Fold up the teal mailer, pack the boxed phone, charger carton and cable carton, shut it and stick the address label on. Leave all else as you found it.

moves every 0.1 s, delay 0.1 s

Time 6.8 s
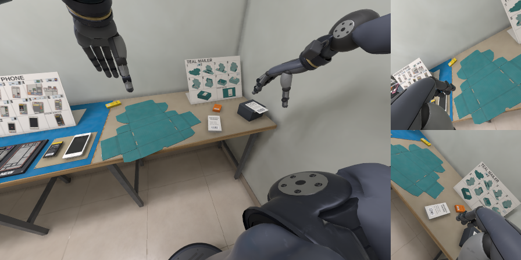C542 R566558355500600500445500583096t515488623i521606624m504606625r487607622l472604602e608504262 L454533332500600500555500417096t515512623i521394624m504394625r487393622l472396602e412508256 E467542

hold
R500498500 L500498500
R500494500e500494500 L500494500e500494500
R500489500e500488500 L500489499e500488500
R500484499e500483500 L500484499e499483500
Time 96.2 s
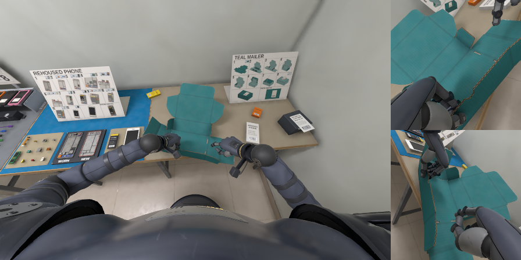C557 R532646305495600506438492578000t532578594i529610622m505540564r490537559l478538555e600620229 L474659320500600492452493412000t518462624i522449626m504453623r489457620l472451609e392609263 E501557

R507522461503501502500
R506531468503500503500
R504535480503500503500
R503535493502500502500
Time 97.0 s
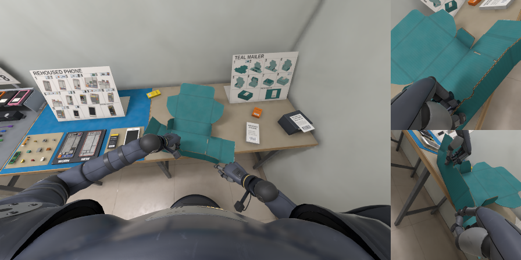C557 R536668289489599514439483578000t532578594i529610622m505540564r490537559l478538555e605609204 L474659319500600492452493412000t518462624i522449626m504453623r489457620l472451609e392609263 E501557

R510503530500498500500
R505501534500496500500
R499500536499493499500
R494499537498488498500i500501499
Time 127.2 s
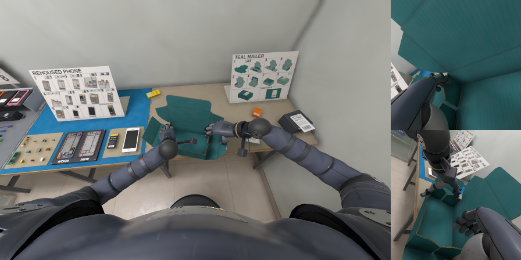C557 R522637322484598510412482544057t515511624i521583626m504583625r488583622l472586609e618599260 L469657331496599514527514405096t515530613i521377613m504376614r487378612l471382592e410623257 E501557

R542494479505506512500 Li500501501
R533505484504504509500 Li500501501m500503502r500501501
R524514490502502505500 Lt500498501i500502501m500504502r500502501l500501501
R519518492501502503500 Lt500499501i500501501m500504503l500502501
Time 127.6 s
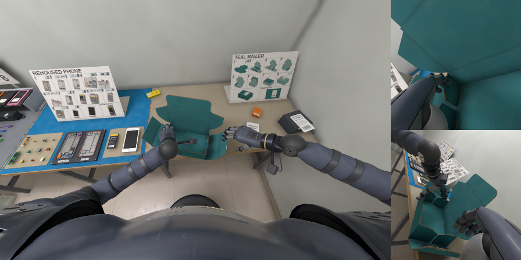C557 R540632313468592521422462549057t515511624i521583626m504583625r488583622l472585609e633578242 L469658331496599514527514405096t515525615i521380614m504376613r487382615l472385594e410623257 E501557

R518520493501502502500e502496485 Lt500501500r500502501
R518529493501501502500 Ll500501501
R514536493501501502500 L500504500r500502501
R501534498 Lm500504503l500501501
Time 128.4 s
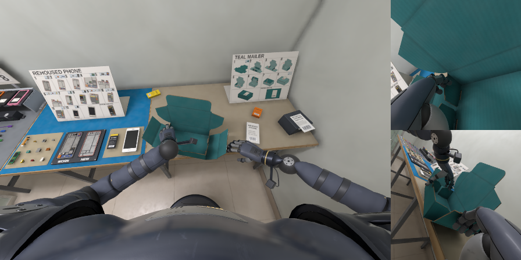C557 R546653309464590524425457550057t515511624i521583626m504583625r488583622l472585609e630587233 L470657331496599514527515405096t515526615i521381615m504376615r488385617l472388597e410623257 E501557

Lt500500499
R500500500
Rt500501500i500499500r500499500
R492496504500499500500t500504500i500498500m500499500l500499500 Lr500501501
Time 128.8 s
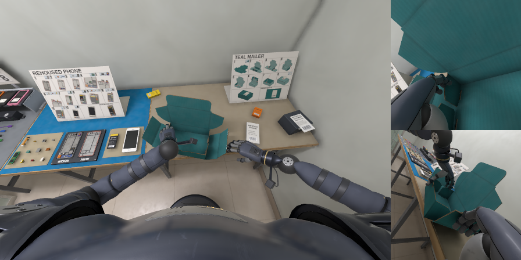C557 R546653309464590524425457550057t515511624i521583626m504583625r488583622l472585609e630587233 L470657331496599514527515405096t515525615i521380615m504375615r488385617l472388597e410623257 E501557

R480491509501497501500t501509500i500496500m500498500r500498500l500498500 Ll500501501
R473488513501495502500t500504500i500498500m500499500l500498500 Lm500506503
R470487513501495502500t500511499i500494499m500496500r500497500l500497500e494508526
R470487513501496502500t499498500i500499500m500498500l500498500e493509525
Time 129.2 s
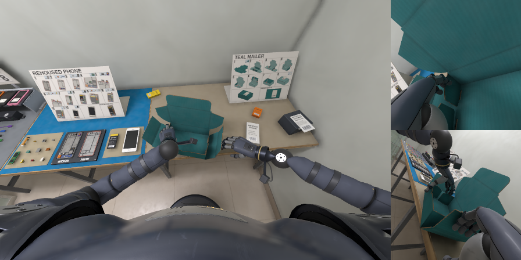C557 R537649313461589523423455546049t515517624i521580626m504581625r488581622l472583609e629589239 L470657331496599514527515405096t515524615i521381615m504375615r488386618l472389597e410623257 E501557

R470487513501496502500t500497500e490512522
R470492513501494502500
R470498514501492502500
R470504513501491502500i500502500
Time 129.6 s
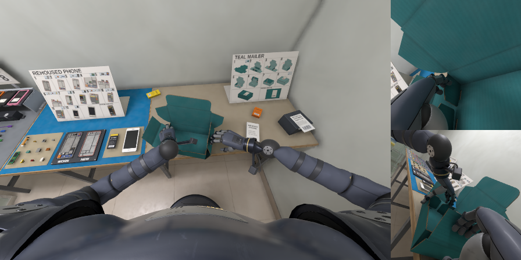C557 R524644318457588521421452538048t515516624i521577625m504579625r488580622l472581609e624594249 L470657331496599514527515405096t515524615i521381615m503375615r488386618l472389598e410623257 E501557

R471507513501490502500
R476510512500490501500i500503500
R483513511500490500500m500499500
R489513508500492497500i500502500
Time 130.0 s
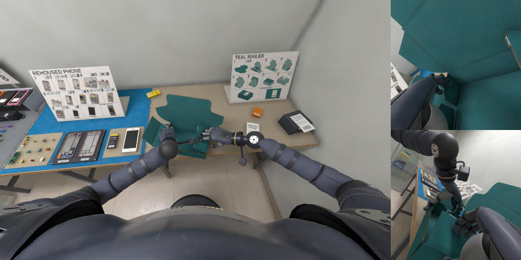C557 R513648323452587515417450526048t515515624i521578625m504579625r488579622l472581609e614604258 L470657331496599514527515405096t515524615i521381615m504375615r488386618l472389598e410623257 E501557

R492512506499495494500t500501500i500501500r500499500
R495511504498498492500t500504500i500498500r500494500l500494500
R496510503497500490500t500509500i500495500
R496510502497500489500
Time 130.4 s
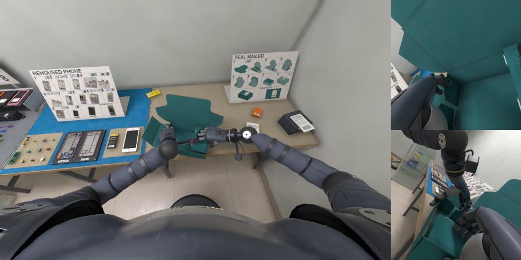C557 R510652325459591510412458521049t515514624i521578625m504578624r488576622l472578609e609606265 L469657331496599514527515405096t515524615i521381615m504375615r488386618l472389598e410623257 E501557

R497510502497500489500 Lt500505498i500497498m500502500r500490493l499491492
R498510501497501489500m500499500 Lt500504498i500499499m500504501r500492495l500494495
R498509501497501489500 Lt500501500i500501501m500506503r500502501l500502501
R498509501498500490500
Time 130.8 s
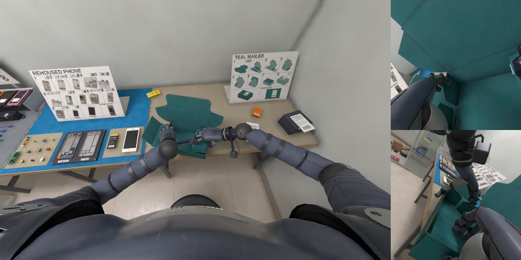C557 R510656325475597507406474522044t515517624i521576625m504578625r488574622l472575609e607604271 L470658331496599514527514405096t515528614i521379614m503374614r488378613l471383592e410623257 E501557

R499509500498500491500
R500509500498500492500
R500508501498501493500t501507499i500497500m500497500r500497500l500497500
R501507501498501494500
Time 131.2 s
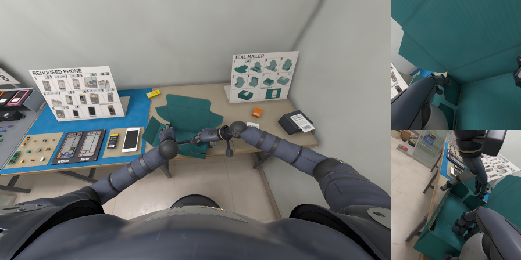C557 R511658325488599504403487522042t515519624i521575625m504577625r488574622l472575609e605604275 L470657331496599514527514405096t514527614i521381616m503374614r488386617l471389597e410623257 E501557

R502507500499500495500i500497500
R502508500499500496500t500507499i500496499m500498500l500498500
R502508500499500497500t500507499m500498500r500498499
R502510502499500497500t500507499i500496500m500497500l500498500
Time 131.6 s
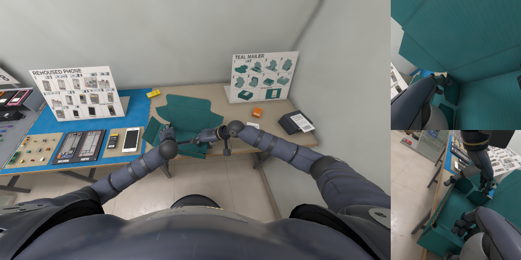C557 R512661325494600502403494523034t515523624i521571625m504574625r488571622l472572609e603604276 L470657331496599514527514405096t515527614i521381616m503374614r488386617l471389597e410623257 E501557

R503513505499499497500t501507499i500496500
R504515507499498498500t501508499i500495500m500497500l500498500
R504515508500498498500t500509499i499494499m500497500l500498500
R503511506500499498500t500509498i499494499m500497500l500497500
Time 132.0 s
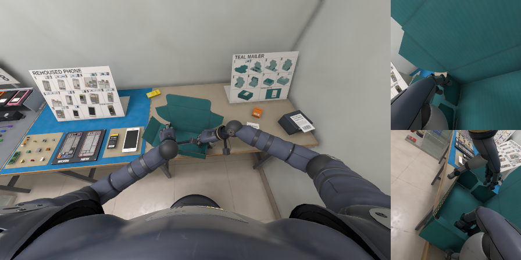C557 R513666327498600501402498520026t516528623i521568625m504570625r488570621l472570609e601604278 L470657331496599514527514405096t515527614i521381616m503374614r488386617l471389597e410623257 E501557

Rt499510498i500493499m500496500l500497500
R500502502t499510497m500496499l500497500
Rt499511497i500494499m500496499r500499500
Rt500512496i500494498m500497499l500498500
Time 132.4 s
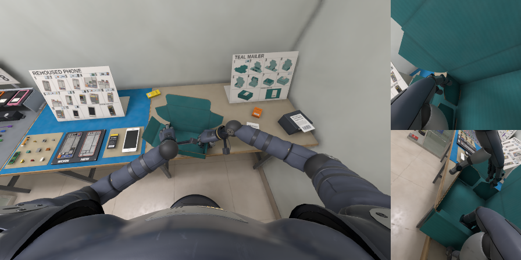C557 R514668328499600501402499520018t516532623i521563624m504566624r488570621l472567609e600605279 L470657331496599514527514405096t515527614i521381616m503374614r488386617l471389597e410623257 E501557

R500499501t500513497m500497500l500498500
R500497501t500513497i500494499r500499500
R499496500t500512497i499494499m500497500l501498500
R499496500t500512496i499492498m500497499r500499500l501497500
